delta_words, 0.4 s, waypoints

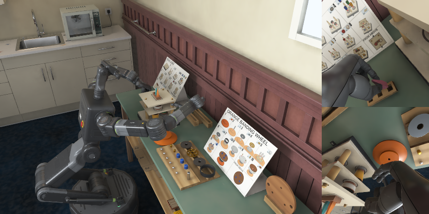R 37 918 1509, -74 9 67, -2 99 -15, 52, tips 15 13 124, 24 80 125, 6 81 125, -10 41 66, -22 39 59. L -150 1025 1890, 0 100 0, -93 0 -38, 0, tips 15 -36 124, 16 -56 125, 6 -44 72, -10 -40 63, -21 -40 57. Base. Camera 1120, -2 51 86, 100 4 0

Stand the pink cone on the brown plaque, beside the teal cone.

R right 0 open 1t500501500i500499500m500500500r500500500l501500500 L right 14 up 93 near 32 cw 1t501489496i501511496m500500495r500500495l500500497 B500500500
